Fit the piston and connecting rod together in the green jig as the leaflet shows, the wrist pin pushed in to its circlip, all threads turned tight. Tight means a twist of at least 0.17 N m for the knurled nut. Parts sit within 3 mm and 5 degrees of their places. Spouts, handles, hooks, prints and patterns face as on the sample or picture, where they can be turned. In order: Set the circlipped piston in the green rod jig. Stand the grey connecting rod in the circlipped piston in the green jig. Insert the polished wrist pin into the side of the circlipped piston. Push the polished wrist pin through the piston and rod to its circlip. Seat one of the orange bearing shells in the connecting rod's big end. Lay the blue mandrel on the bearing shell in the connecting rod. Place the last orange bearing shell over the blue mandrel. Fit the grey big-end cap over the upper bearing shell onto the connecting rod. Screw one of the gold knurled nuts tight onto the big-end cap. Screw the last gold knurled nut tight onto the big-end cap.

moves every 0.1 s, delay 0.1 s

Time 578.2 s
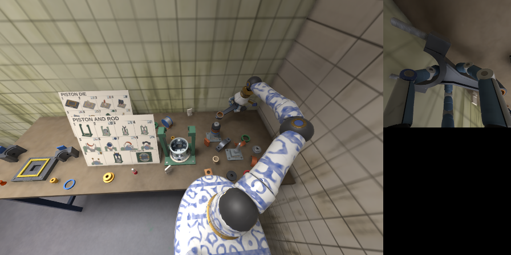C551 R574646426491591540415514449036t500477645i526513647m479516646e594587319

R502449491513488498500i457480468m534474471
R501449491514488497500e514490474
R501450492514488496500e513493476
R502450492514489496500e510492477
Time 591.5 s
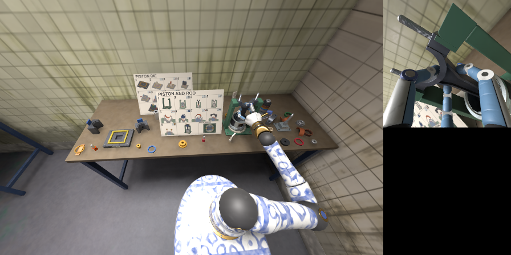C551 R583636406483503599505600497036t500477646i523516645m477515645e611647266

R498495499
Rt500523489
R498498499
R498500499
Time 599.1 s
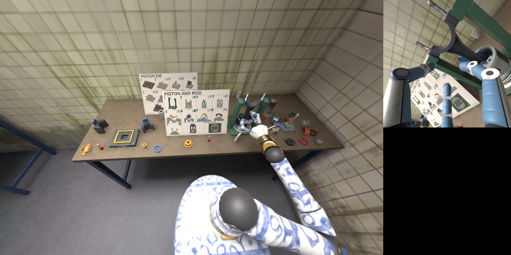C551 R584636383484503599502600497056t500464646i531518646m469519646e606643242

B501539501
B501542501
B502546501
B502549501
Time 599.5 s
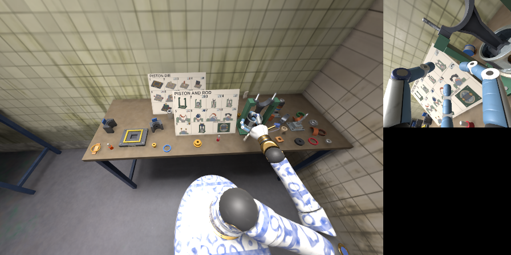C551 R584636383484503599502600497056t500464646i531518646m469519646e606643242

B502552501
B502555500
B502557500
B502558501
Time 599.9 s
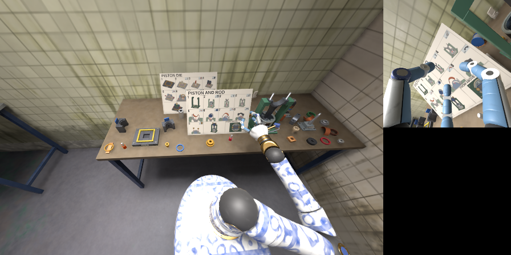C551 R584636383484503599502600497056t500464646i531518646m469519646e605643242

B502560501
B502561501
B502562501
B502563501
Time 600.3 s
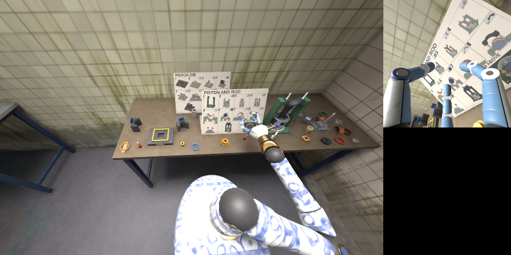C551 R584636383484503599502600497056t500464646i531518646m469519646e605643242

B503563501
B503562501
B502561501
B502561501
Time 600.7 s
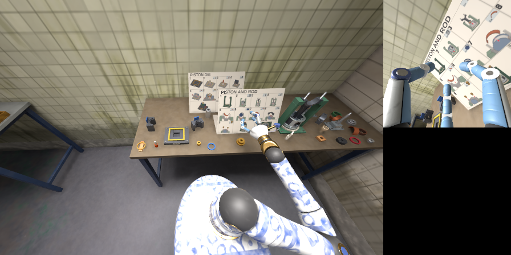C551 R584636383484503599502600497056t500464646i531518646m469519646e605643242

B502560501
B502558501
B502556501
B502553501
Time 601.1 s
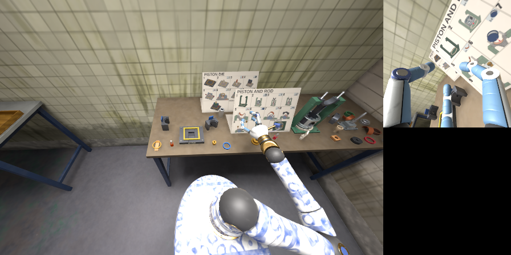C551 R584636383484503599502600497056t500464646i531518646m469519646e606643242

B502551500
B502548500
B502545501
B501541501
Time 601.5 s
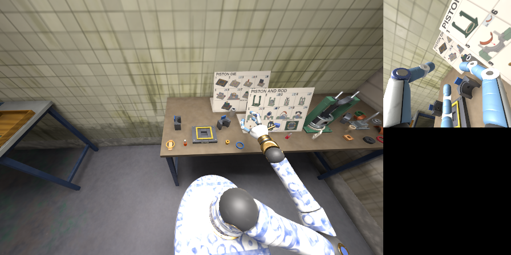C551 R584636383484503599502600497056t500464646i531518646m469519646e606643242

B501537501
B501533500
B501529500
B501525500
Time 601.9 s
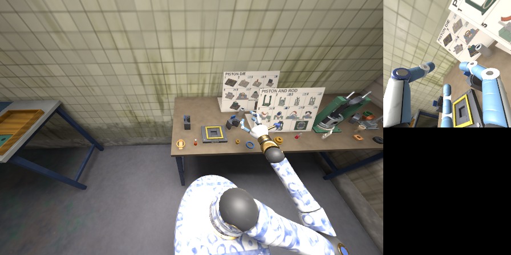C551 R584636383484503599502600497056t500464646i531518646m469519646e607643242

B501521501
B501517500
B500512500
B500507500
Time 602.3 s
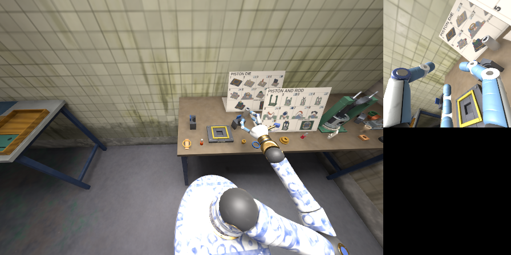C551 R584636383484503599502600497056t500464646i531518646m469519646e608643242

hold
hold
hold
hold
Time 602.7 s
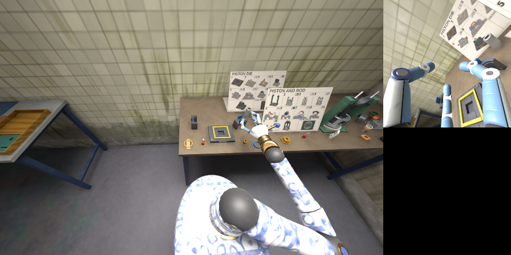C551 R584636383484503599502600497056t500464646i531518646m469519646e608643242

hold
R502501504498501496500
R504503509496502491500
R505504515494503485500
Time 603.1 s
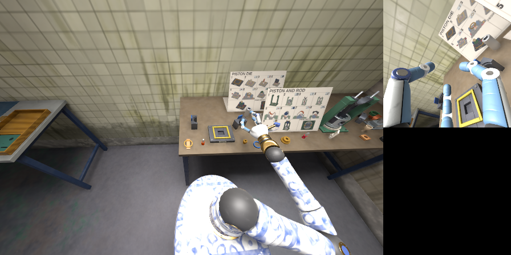C551 R585637385485507599508599494057t500464646i531518646m469519646e610641244

R507505519491503481500
R508507522489503478500
R509508523488502477500i501500500
R509508524487501477500
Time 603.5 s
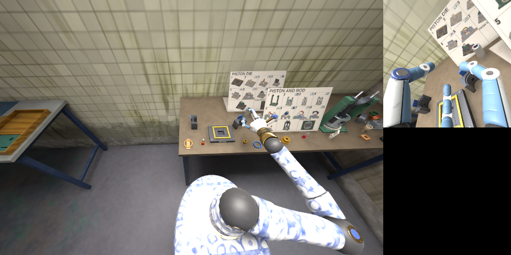C551 R588640394494524597537591480057t500464646i531518646m469519646e616627256

R510507524486500476500
R510508524486499477500e501443539
R509508524485498477500e493436543
R509508524484497478500e481422548
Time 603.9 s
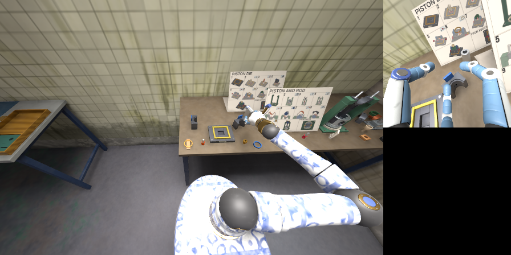C551 R592644405504544590565567465057t500464646i532518646m469519646e616602273

R510508524484496479500e467415553
R510508524483495479500e452419557
R511507523483495480500e441429559
R508503517487496485500e446450547
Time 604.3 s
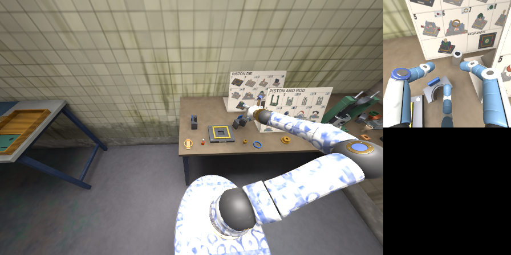C551 R596648415513561578584535458057t500464646i532518646m469519646e599570296

R506500511491497491500e457468532
R505502507493497493500e465480526
R503506507493497494500
R502511506491498494500e448484536
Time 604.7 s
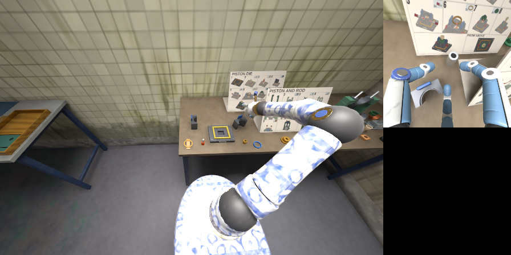C551 R598650419517568572589520460057t500464646i532518646m469519646e583560308

R505505508493498494500e432485542
R506498510495498493500e426493542
R505496509494497493500e435502536
R505497509493497493500
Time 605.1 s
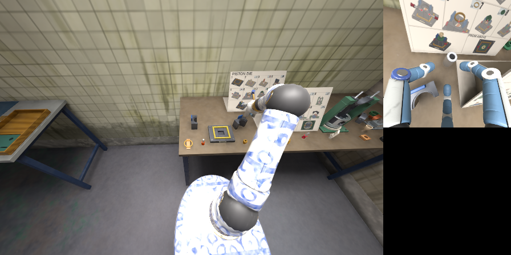C551 R600650423520572567593509463057t500464646i532518646m469519646e556557325

R505502508492497493500
R505504508492497492500
R506506513488495490500
R509507519484492488500
